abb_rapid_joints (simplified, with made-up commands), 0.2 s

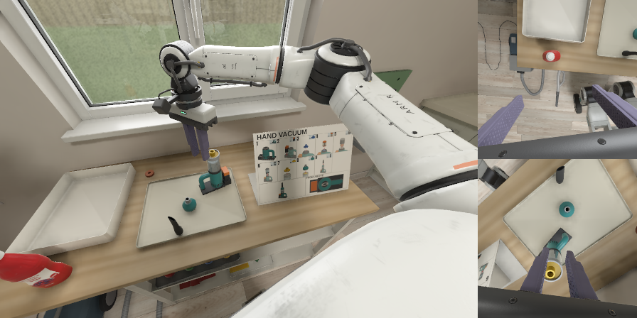R joints 103 22 -97 75 -78 91 112, 536 -114 874, 0 0 -100, 86 51 0, 31. L joints -17 130 31 101 129 -91 29, 397 340 1010, 0 0 -100, 0 -100 0, 128. Torso joints 233. Base. Head -28 43. Camera 143 -40 1207, 64 -35 -68, -48 -88 0
T_ROB_R: MoveAbsJ [103.2,22.1,-97.2,75.1,-77.8,91.2,111.8], v10, fine, tool0;
T_ROB_R: g_MoveTo 31.1;
T_ROB_L: MoveAbsJ [-16.7,130.4,31.4,101.3,129.3,-90.5,28.7], v10, fine, tool0;
T_ROB_L: g_MoveTo 128.0;
Set_torso [233.2];
Set_base [0.0,0.0,0.0];
Set_head [-28.5,43.0];

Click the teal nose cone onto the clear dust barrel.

T_ROB_R: MoveAbsJ [100.8,18.4,-98.7,77.2,-78.9,87.3,117.2], v300, fine, tool0;
T_ROB_L: MoveAbsJ [-16.9,130.2,31.2,101.7,129.1,-90.1,28.8], v10, fine, tool0;
Set_torso [236.2];
